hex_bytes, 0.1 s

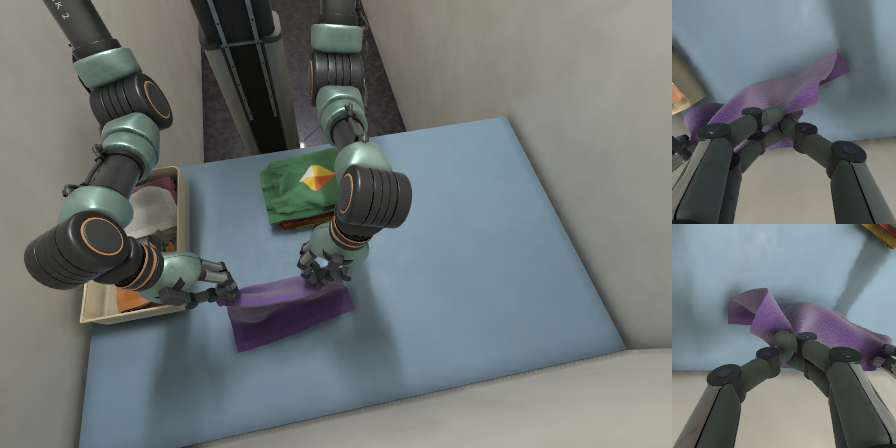R -198 553 112, 37 93 -1, 78 -31 54, 0, tips 0 0 143, 12 0 143, -12 8 147. L -29 553 145, -31 94 -15, 92 26 -31, 0, tips 0 6 145, 12 -9 146, -12 -7 148. Base. Camera 760, 0 92 40, 100 0 0

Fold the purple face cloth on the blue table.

82E80881D7E08117FEFED80080080080080080080080080082E7FA822800800800FFF800800800800800800800800800800800800
